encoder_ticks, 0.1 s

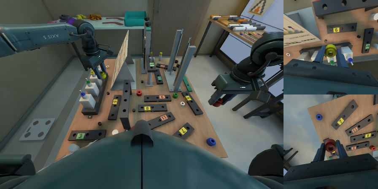R joints 128 75 -123 130 -80 87 -129, 336 -300 230, 1 0 -100, -1 100 0, 35. L joints 103 39 -106 84 -79 83 -67, 529 215 211, 0 -1 -100, -94 35 -1, 35. Torso joints 383. Base. Head 0 50. Camera 106 0 547, 64 0 -77, 0 -100 0
3501,2901,652,3523,1133,3037,583,35,3218,2491,845,3009,1149,2991,1289,35,383,0,0,2048,2049,2617

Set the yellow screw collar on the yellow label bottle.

3501,2901,652,3522,1133,3037,583,0,3204,2473,848,2863,1158,3010,1258,1,383,0,0,2048,2049,2616
